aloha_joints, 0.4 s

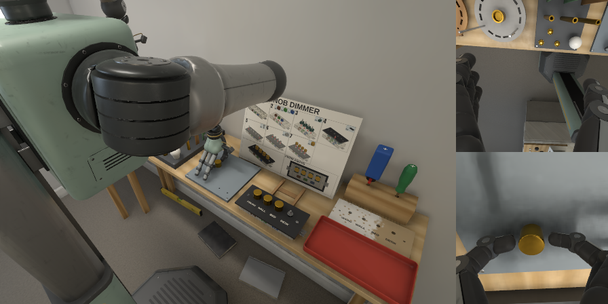R joints 77 0 -112 78 -66 -8 -11, 461 49 8, 0 0 -100, -100 0 0, 36, tips 0 -28 129, 23 102 129, 0 26 131, -23 102 130. L joints -8 126 13 128 -68 29 -130, 389 388 349, 0 0 -100, 0 -100 0, 126, tips 0 76 145, 23 -74 147, 0 -74 147, -23 -74 147. Torso joints 820. Base. Camera -64 -496 654, 58 54 -61, 64 -77 -6
[-0.137, 2.201, 0.226, 2.231, -1.192, 0.510, -2.264, 1.00, 0.000, 0.076, 0.145, 0.023, -0.074, 0.147, 0.000, -0.074, 0.147, -0.023, -0.074, 0.147, 1.351, -0.009, -1.950, 1.363, -1.161, -0.143, -0.186, 0.29, 0.000, -0.028, 0.129, 0.023, 0.102, 0.129, 0.000, 0.026, 0.131, -0.023, 0.102, 0.130, 0.820, 0.000, 0.000, 0.000]

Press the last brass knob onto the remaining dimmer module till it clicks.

[-0.138, 2.201, 0.226, 2.231, -1.192, 0.510, -2.264, 1.00, 0.000, 0.076, 0.145, 0.023, -0.074, 0.147, 0.000, -0.074, 0.147, -0.023, -0.074, 0.147, 1.351, -0.008, -1.950, 1.363, -1.160, -0.144, -0.186, 0.19, 0.000, -0.023, 0.129, 0.023, 0.102, 0.129, 0.000, 0.018, 0.131, -0.023, 0.101, 0.130, 0.820, 0.000, 0.000, 0.000]
